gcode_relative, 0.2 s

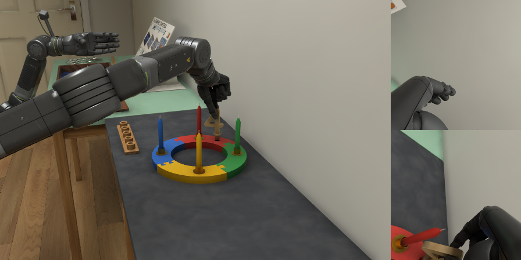R 773 -160 904, 23 -14 -96, 69 72 6, 1, tips 16 36 124, 16 58 125, 7 45 63, -10 43 56, -22 42 51. L 569 203 1072, 29 -95 9, -96 -29 -1, 96, tips 15 12 123, 21 -106 124, 4 -106 125, -13 -107 122, -28 -104 102. Camera 244 -996 1255, 45 81 -38, 87 -49 0

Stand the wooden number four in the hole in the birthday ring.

T1 G91 G1 X0.0 Y-0.5 Z-4.2 A0.0 B0.0 C0.0 S0.3
